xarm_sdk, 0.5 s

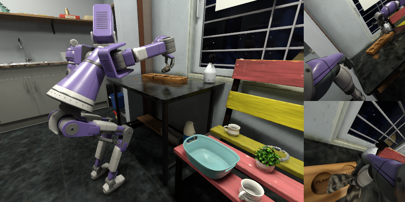R 623 -206 422, 0 0 -100, 63 -78 0, 0, tips 15 38 125, 22 51 126, 4 50 125, -12 47 122. L 319 464 503, 31 -15 -94, -85 40 -34, 88, tips 15 5 125, 21 -98 126, 4 -98 125, -12 -99 122. Base. Camera -414 -884 551, 71 62 -33, 64 -76 -3
right.set_servo_cartesian([623.1, -205.5, 422.0, 180.0, -0.1, 38.9])
right.set_gripper_position(0)
right.move_thumb(15.4, 37.7, 125.0)
right.move_index(21.9, 51.0, 125.9)
right.move_middle(3.7, 49.8, 125.3)
right.move_ring(-12.3, 47.2, 122.0)
left.set_servo_cartesian([318.5, 464.3, 502.8, -159.8, -0.2, -115.0])
left.set_gripper_position(783)
left.move_thumb(14.8, 5.2, 124.6)
left.move_index(20.6, -98.4, 125.6)
left.move_middle(4.2, -98.1, 125.4)
left.move_ring(-12.4, -99.0, 121.8)
base.move(0.0, 0.0, 0.0)

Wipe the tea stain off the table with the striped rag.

right.set_servo_cartesian([608.1, -113.9, 422.2, 179.8, 0.0, 59.7])
right.set_gripper_position(2)
right.move_thumb(19.0, 69.1, 110.4)
right.move_index(18.7, 31.0, 116.5)
right.move_middle(4.7, 41.3, 120.6)
right.move_ring(-12.3, 47.9, 122.0)
left.set_servo_cartesian([318.4, 464.7, 502.6, -159.8, -0.2, -115.0])
left.set_gripper_position(787)
left.move_thumb(14.9, 5.2, 124.6)
left.move_middle(4.3, -98.9, 125.3)
left.move_ring(-12.3, -99.1, 121.7)
base.move(-0.1, -0.2, 0.0)
